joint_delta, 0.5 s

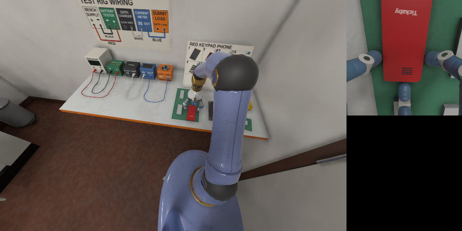R joints -8 28 -3 101 4 55 -51, 502 52 20, -8 3 -100, 59 81 -2, 56, tips 0 -41 146, 33 20 146, -24 14 144. Torso joints 405. Base. Camera 12 155 618, 57 3 -82, 5 -100 0

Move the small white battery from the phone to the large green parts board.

R494449501531496520510524t500493500i508504500m483510502 B500500500
